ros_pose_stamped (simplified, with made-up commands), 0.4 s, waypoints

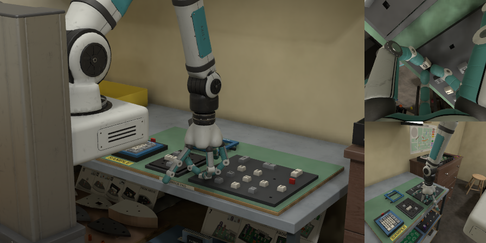R 471 16 27, 0 0 -100, 11 -99 0, 20, tips 0 -18 133, 113 -37 129, 11 14 133, -11 14 132, -113 -36 129. Base. Camera -658 -990 640, 69 66 -29, 69 -72 0
pose: {position: {x: 0.4714, y: 0.0160, z: 0.0273}, orientation: {x: -0.999, y: -0.055, z: 0.000, w: 0.001}}
gripper: {position: 0.0198}
thumb: {thumb_x: 0.0000, thumb_y: -0.0182, thumb_z: 0.1328}
index: {index_x: 0.1125, index_y: -0.0366, index_z: 0.1293}
middle: {middle_x: 0.0106, middle_y: 0.0142, middle_z: 0.1329}
ring: {ring_x: -0.0108, ring_y: 0.0141, ring_z: 0.1322}
little: {little_x: -0.1131, little_y: -0.0364, little_z: 0.1288}
base: {forward: 0.0000, left: 0.0000, turn_left: 0.000}

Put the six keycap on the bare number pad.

pose: {position: {x: 0.4712, y: 0.0159, z: 0.0268}, orientation: {x: -0.999, y: -0.055, z: 0.000, w: 0.001}}
gripper: {position: 0.0001}
thumb: {thumb_x: 0.0000, thumb_y: -0.0132, thumb_z: 0.1328}
index: {index_x: 0.1127, index_y: -0.0363, index_z: 0.1294}
middle: {middle_x: 0.0076, middle_y: 0.0102, middle_z: 0.1329}
ring: {ring_x: -0.0078, ring_y: 0.0111, ring_z: 0.1332}
little: {little_x: -0.1134, little_y: -0.0372, little_z: 0.1286}
base: {forward: 0.0000, left: 0.0002, turn_left: 0.000}
